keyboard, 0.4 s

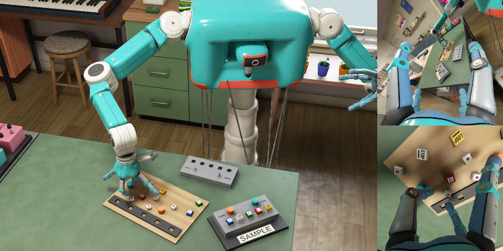R -215 1076 1045, 0 100 -1, -38 -1 -92, 33, tips 0 -23 123, 94 0 110, 0 23 123, -94 0 110. L 485 803 1179, -96 21 -16, -17 -3 98, 126, tips 0 73 123, 73 0 123, 0 -73 123, -73 0 123. Base. Camera 1125, -1 62 79, 100 2 0

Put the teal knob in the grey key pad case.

R> a10 f2 w37 q6
